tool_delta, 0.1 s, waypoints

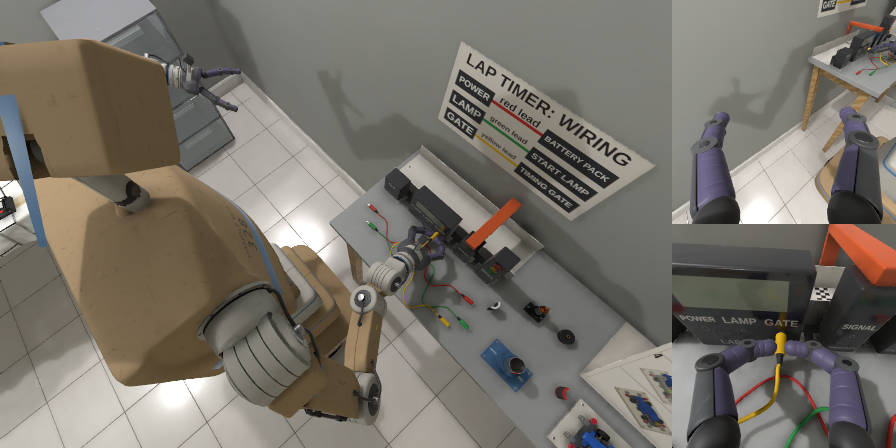R 208 879 309, 67 44 59, 66 0 -75, 6, tips 0 -15 129, 0 8 130. L -370 719 743, 91 41 4, 6 -2 -100, 126, tips 0 75 146, 0 -74 147. Base. Camera 917, -8 92 38, 100 9 0

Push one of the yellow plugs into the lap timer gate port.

R505501507500500500494t500516490i500474481 L500500500500500500500 B500501500
